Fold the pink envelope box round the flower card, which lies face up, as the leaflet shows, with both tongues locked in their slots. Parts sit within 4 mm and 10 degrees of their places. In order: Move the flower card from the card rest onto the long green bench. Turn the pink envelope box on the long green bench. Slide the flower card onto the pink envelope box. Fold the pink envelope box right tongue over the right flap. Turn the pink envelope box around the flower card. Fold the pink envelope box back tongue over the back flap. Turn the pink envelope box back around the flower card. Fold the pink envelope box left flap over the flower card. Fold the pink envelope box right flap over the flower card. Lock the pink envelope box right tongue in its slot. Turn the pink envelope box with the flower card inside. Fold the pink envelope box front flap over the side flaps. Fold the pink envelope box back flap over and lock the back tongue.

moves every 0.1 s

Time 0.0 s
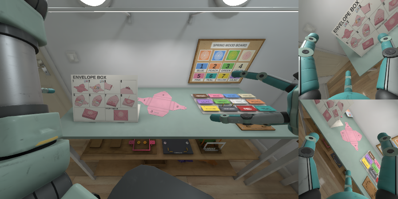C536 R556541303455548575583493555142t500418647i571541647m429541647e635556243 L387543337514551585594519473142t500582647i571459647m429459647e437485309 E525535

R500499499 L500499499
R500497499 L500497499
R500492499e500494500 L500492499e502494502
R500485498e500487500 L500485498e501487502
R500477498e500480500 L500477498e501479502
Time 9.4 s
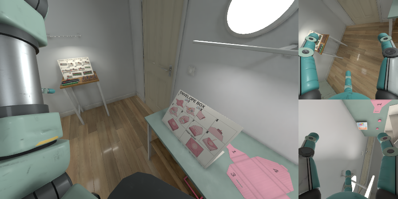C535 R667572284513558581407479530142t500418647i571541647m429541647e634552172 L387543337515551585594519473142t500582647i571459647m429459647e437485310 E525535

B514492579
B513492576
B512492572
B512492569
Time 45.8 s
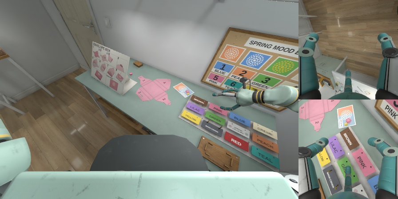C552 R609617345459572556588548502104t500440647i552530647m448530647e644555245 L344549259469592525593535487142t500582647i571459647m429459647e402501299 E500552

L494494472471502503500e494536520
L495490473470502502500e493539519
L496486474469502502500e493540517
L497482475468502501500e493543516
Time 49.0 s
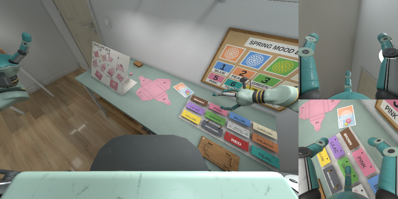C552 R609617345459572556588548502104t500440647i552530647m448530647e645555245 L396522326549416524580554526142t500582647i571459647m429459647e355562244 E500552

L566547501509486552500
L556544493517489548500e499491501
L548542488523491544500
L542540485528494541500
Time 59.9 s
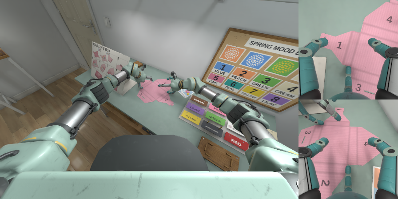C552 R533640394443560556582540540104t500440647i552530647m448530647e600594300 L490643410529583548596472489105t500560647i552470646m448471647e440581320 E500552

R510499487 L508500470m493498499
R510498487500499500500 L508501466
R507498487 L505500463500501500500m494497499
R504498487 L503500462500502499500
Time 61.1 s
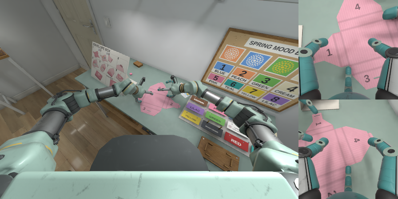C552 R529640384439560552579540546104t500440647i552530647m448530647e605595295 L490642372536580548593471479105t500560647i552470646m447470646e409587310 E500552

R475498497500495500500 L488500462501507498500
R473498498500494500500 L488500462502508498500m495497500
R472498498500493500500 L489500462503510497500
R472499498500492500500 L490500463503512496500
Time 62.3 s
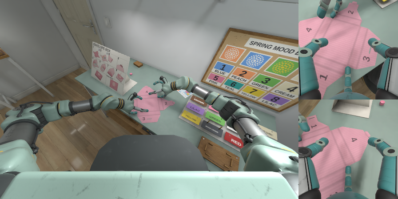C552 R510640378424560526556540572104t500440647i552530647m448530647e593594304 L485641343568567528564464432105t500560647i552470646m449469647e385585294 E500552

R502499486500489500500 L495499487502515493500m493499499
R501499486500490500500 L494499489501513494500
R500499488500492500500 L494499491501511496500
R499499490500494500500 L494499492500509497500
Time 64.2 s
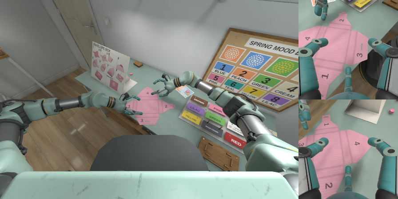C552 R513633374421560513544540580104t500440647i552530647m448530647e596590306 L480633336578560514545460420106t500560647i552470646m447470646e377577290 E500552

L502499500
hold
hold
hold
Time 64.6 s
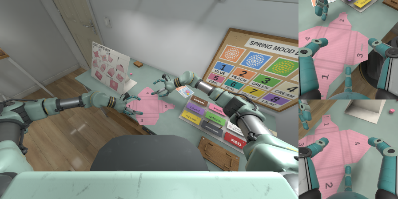C552 R513633374421560513544540580104t500440647i552530647m448530647e596590306 L480634336578560514545460420106t500560647i552470646m447470646e378577290 E500552

R512499511500507499500
R524499522499515498500
R532499530499520498500
R532499531498520498500
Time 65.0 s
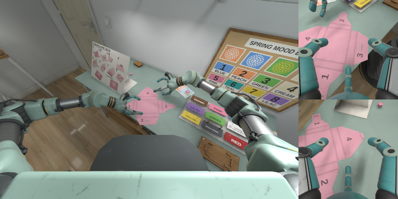C552 R520634381425562524557540572104t500440647i552530647m448530647e598589305 L480634336578560514545460420106t500560647i552470646m447470646e378577290 E500552

R532499531498520497500
R531499531498520497500
R531499531499520497500
R531499532499521497500
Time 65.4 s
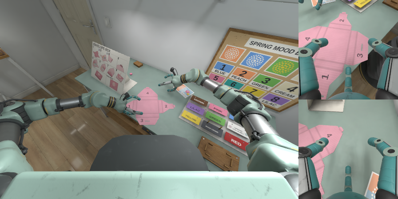C552 R532634394436565540574540554104t500440647i552530647m448530647e599586306 L480634336578560514545460420106t500560647i552470646m447470646e378577290 E500552

R531499531499521497500
R530499531499520497500
R531499531499520497500
R529499529499519497500
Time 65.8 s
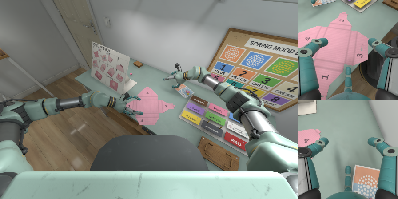C552 R544634407451568554587537532104t500440647i552530647m448530647e596584308 L480634336578560514545460420106t500560647i552470646m447470646e378577290 E500552

R519499519499513498500
R509498508
hold
R500498498
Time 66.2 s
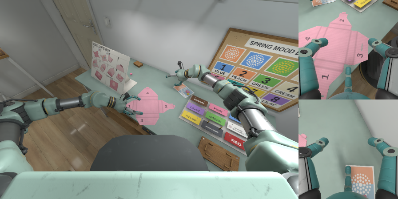C552 R549635412458569559591536522104t500440647i552530647m448530647e594582310 L480634336578560514545460420106t500560647i552470646m447470646e378577290 E500552

hold
R500499498
R499507498
R499514498
R499515498
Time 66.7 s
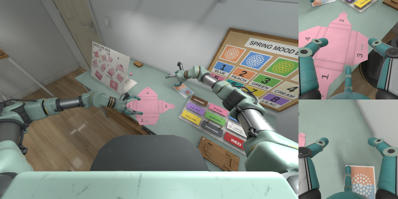C552 R549637412458569559591536522104t500440647i552530647m448530647e593584310 L480634336578560514545460420106t500560647i552470646m447470646e378577290 E500552

R500511498
R500505499
R500503498
R498500499
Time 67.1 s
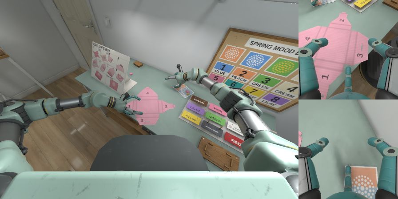C552 R549641412458569559591536522104t500440647i552530647m448530647e592585310 L480634336578560514545460420106t500560647i552470646m447470646e378577290 E500552

R496500499
R492499500
R488499501500499500500
R483499502501497500500
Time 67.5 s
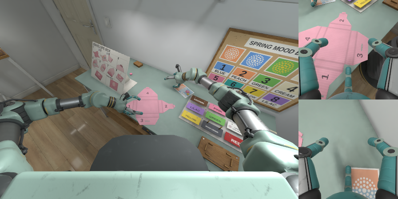C552 R546641413458570558591536522104t500440647i552530647m449530647e590585311 L480634336578560514545460420106t500560647i552470646m447470646e378577290 E500552

R478498503501496500500
R472498503500495500500
R468497502500495500500
R465498499500494500500
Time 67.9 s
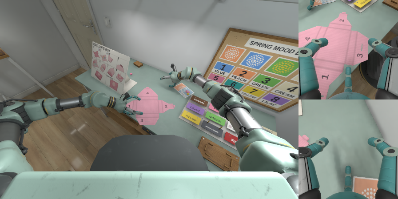C552 R537641414455570556589536528104t500440647i552530647m448530647e582585314 L480634336578560514545460420106t500560647i552470646m447470646e378577290 E500552

R464498496501493500500
R465498490500491500500
R468498485500491500500
R473498481500491500500
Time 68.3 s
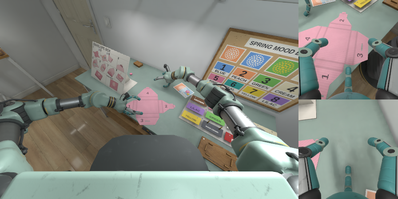C552 R524641412449569551586536537104t500440647i552530647m448530647e577585316 L480634336579560514545460420106t500560647i552470646m447470646e378577290 E500552

R480499480500493500500
R488498484500495500500
R493498488500496500500
hold
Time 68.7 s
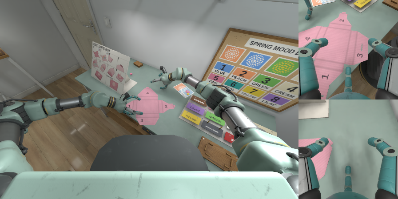C552 R517641406446570547583536543104t500440647i552530647m448530647e578586315 L480633336579560514545460420106t500560647i552470646m447470646e378577290 E500552

hold
hold
hold
R504489498500502501500
R508481499499504503500
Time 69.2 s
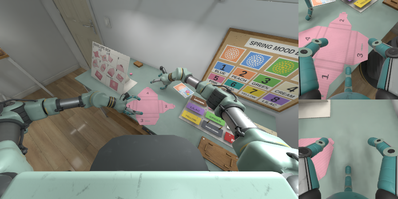C552 R517641406445570546583536544104t500440647i552530647m448530647e579586315 L480634336578560514545460420106t500560647i552470646m447470646e378577290 E500552

R518482501497509505500
R526491503495513508500
R532497504494515509500e512508493
R532499504494516510500e512508492
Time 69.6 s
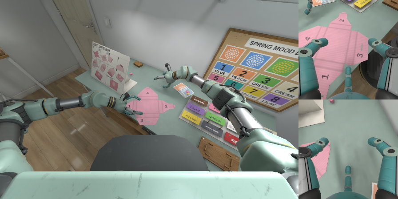C552 R526636407446567551584545529104t500440647i552530647m448530647e585585313 L480633336579560514545460420106t500560647i552470646m447470646e378577290 E500552

R533500504495516510500e512507492
R532499504495516509500e510505493
R532499504494516509500
R531499504494516509500 L501499498
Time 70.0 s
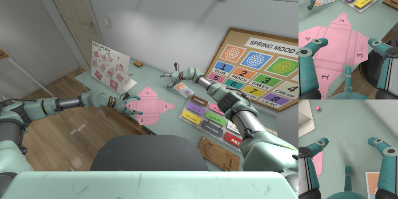C552 R538636410449565557582557508104t500440647i552530647m448530647e590587310 L480633336578560514545460420106t500560647i552470646m447470646e378577290 E500552

R532499504495516510500
R532500504495516510500
R532499504494516510500
R532499504494516509500
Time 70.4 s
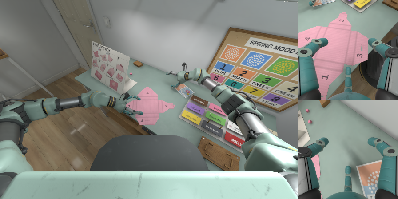C552 R550636412453563562573567487104t500440647i552530647m448530647e594588307 L480633336578560514545460420106t500560647i552470646m447470646e378577290 E500552

R530502504495516509500
R527505504495514508500
R518509502497510505500
R509511500
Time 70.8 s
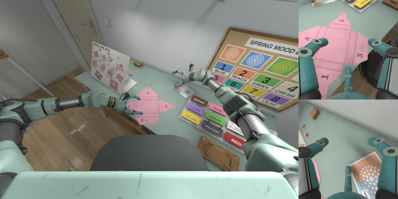C552 R560638414458563566562572470104t500440647i552530647m448530647e595589306 L480633336578560514545460420106t500560647i552470646m447470646e377577290 E500552

R502511498
R500507499500500500500
R499503499
R499501498
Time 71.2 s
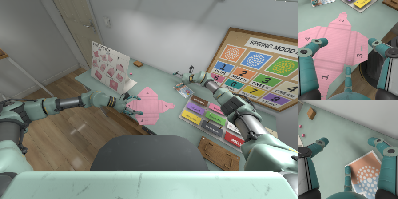C552 R561642414459563566562572469104t500440647i552530647m448529647e594590307 L480633336578560514545460420106t500560647i552470646m447470646e378577290 E500552

R498500498m499502500
R497500499
R494500500500499500500m498503500
R491500502
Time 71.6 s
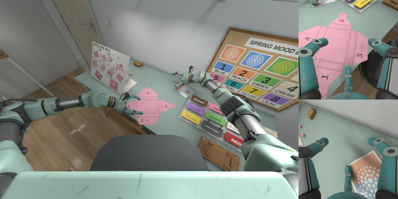C552 R560642415459563566562572469103t500440647i552530647m449528647e593590307 L480633336578560514545460420106t500560647i552470646m447470646e378577290 E500552

R488499503501498500500m497504500
R485499503501498500500
R484499503501497500500m496505500
R485499502
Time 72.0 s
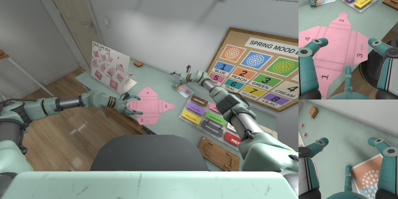C552 R555642416457563565562573471104t500440647i552530647m449530647e589590309 L480633336578560514545460420106t500560647i552470646m447470646e378577290 E500552

R487499501500498500500
R490499500m496503499
hold
hold
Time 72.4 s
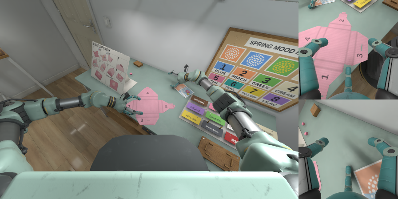C552 R552642417456563564563573472104t500440647i552530647m449531647e586590311 L480633336578560514545460420106t500560647i552470646m447470646e378577290 E500552

hold
R500493498502498497500m496502500
R502487498503495494500
R505486498505492490500m496502500
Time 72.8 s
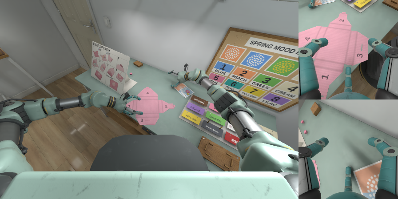C552 R552640417456564563567570476107t500440647i552530647m445532646e587589311 L480633336578560514545460420106t500560647i552470646m447470646e378577290 E500552

R507490498507490487500m501499500
R509495498507488485500m502498500
R509496498507488484500m503498500
R508496498507488484500
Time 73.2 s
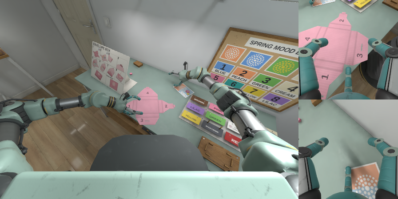C552 R555639417459566563582557493105t500440647i552530647m447531646e589586311 L480633336578560514545460420106t500560647i552470646m447470646e378577290 E500552

R508496498508488484500
R508497498508487484500
R509497498508487484500
R509497498507488484500
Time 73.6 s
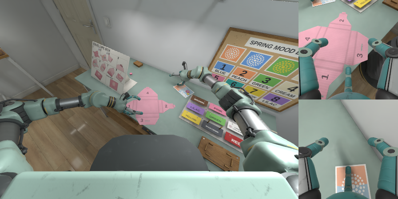C552 R559638417463568563592538513105t500440647i552530647m447531646e591584311 L480633336578560514545460420106t500560647i552470646m447470646e378577290 E500552

R509496498507488484500
R508496498507488484500
R508497498507488484500
R508497498507488484500
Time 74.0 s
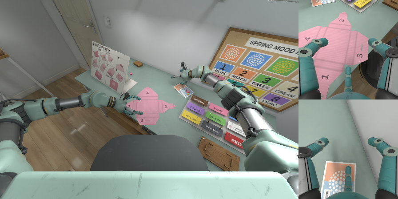C552 R562638417467570564594517530105t500440647i552530647m447531646e593583311 L480633336578560514545460420106t500560647i552470646m447470646e378577290 E500552

R509498498508488485500
R509499498508487485500
R510501498507488485500
R510506498506490487500
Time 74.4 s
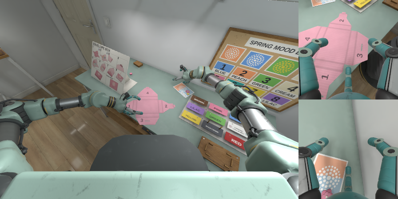C552 R565638418471569566589495545105t500440647i552530647m447531646e594582310 L480633336578560514545460420106t500560647i552470646m447470646e377577290 E500552

R510510498504494491500
R507512498502497495500
R502509498
R498504496
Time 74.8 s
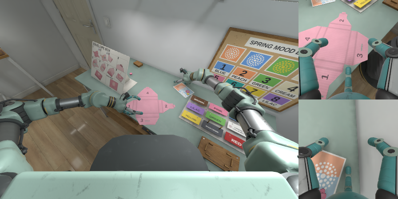C552 R568643418472569566587488549105t500440647i552530647m448531646e593584310 L480633336578560514545460420106t500560647i552470646m447470646e378577290 E500552

R494500494
R490499494500498500500
R485499494499496500500
R482499495499495500500
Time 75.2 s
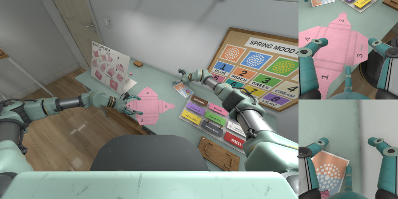C552 R564643416470570565585488551104t500440647i552530647m449531646e593584310 L480633336578560514545460420106t500560647i552470646m447470646e377577290 E500552

R482498494499495500500m499498501
R483499494499495500500
R483499493498494500500m498498500
R483499493498494500500
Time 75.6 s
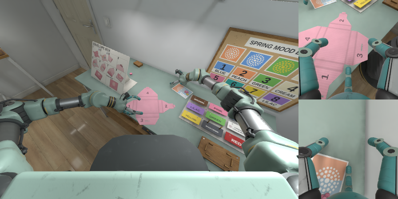C552 R557643415466571562581489557104t500440647i552530647m449531647e592584311 L480633336578560514545460420106t500560647i552470646m447470646e378577290 E500552

R483499492499495500500
R483499492499495500500m497498500
R484499492499495499500
R489499494
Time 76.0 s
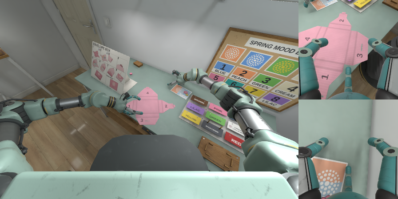C552 R552643412463572558577488563104t500440647i552530647m448531647e591584311 L480633336578560514545460420106t500560647i552470646m447470646e378577290 E500552

R494499496500498500500m497498500
R499499497
hold
hold
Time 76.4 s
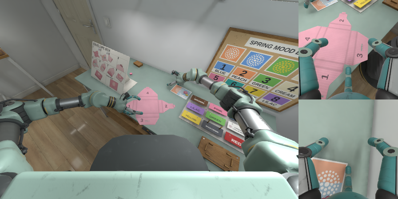C552 R551643412463572558576488564104t500440647i552530647m448530647e591584311 L480633336578560514545460420106t500560647i552470646m447470646e378577290 E500552

R504492496499501502500
R509485493497501504500
R523482485494502508500
R536485477491502512500m501501500
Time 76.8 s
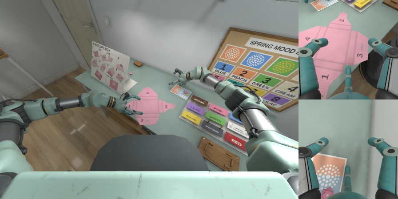C552 R556639409459573555578497563105t500440647i552530647m446528647e596582309 L480633336579560514545460420106t500560647i552470646m447470646e378577290 E500552

R544489472488503514500
R545490471488503515500
R544491472488502515500m501501500
R543492472488502515500
